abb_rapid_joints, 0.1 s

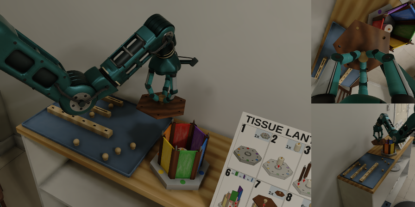R joints 58 33 95 19 -96 149, 364 -408 210, -8 -3 -100, -93 35 6, 18, tips 0 -16 152, 14 8 152, -16 9 152. Torso joints 725. Base. Camera -337 -365 668, 82 -3 -57, 2 -100 8
MoveAbsJ [58.1,33.0,94.6,19.3,-95.6,148.9], vmax, fine, tool0;
g_MoveTo 17.5;
Set_thumb [0.0,-16.1,151.7];
Set_index [14.5,8.3,151.6];
Set_middle [-15.9,9.2,152.2];
Set_torso [724.7];
Set_base [0.0,0.0,0.0];

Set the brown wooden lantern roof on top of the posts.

MoveAbsJ [66.0,34.3,94.6,21.5,-96.6,149.7], vmax, fine, tool0;
g_MoveTo 31.1;
Set_thumb [0.0,16.6,128.9];
Set_index [-24.4,-13.5,116.7];
Set_middle [24.0,-13.8,115.3];
